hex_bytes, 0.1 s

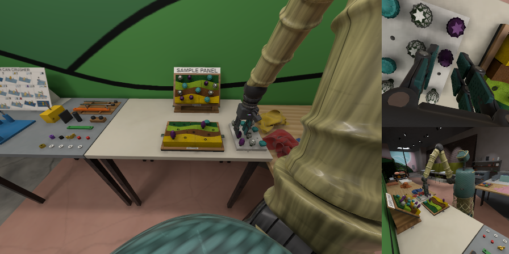R 265 454 502, 0 100 0, -100 0 2, 34. Base. Head -28 41. Camera 535, 0 66 76, 100 0 0

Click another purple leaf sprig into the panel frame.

8077FA84E800800800B1E800800800800800
